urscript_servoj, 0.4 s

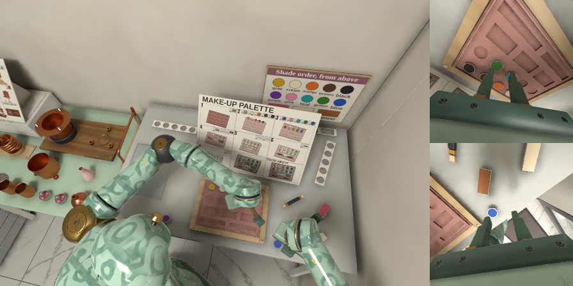R joints 129 59 -103 123 -112 107 -153, 451 -256 71, 5 0 -100, 1 -100 0, 40. L joints 114 -1 -91 87 -128 121 -79, 476 -50 54, 11 16 -98, -82 57 0, 29. Torso joints 207. Base. Camera 228 -190 935, 38 35 -86, 62 -78 -5
servoj([2.2433, 1.0367, -1.8038, 2.1390, -1.9630, 1.8752, -2.6751]) # right
rq_move(162) # right
servoj([1.9950, -0.0240, -1.5885, 1.5203, -2.2419, 2.1193, -1.3728]) # left
rq_move(187) # left
set_torso([0.207])
set_base([0.000, 0.000, 0.0000])

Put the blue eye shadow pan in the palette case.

servoj([2.1766, 1.0117, -1.7925, 2.2336, -2.0256, 1.7744, -2.5521]) # right
servoj([1.9459, 0.2663, -1.4323, 1.8670, -2.1799, 2.1536, -1.3129]) # left
